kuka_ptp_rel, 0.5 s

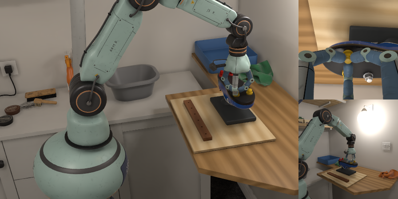R joints -10 21 93 -2 59 -59, 498 84 1051, 0 0 -100, 34 94 0, 11, tips 0 -14 132, 11 6 132, -12 7 132. Torso joints 291. Base. Camera 184 -1139 1690, 0 89 -46, 100 -4 -7

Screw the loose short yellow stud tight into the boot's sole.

PTP_REL {A1 -0.06, A2 -0.12, A3 0.21, A4 -0.18, A5 -0.17, A6 62.78}
GRIP(0.0)
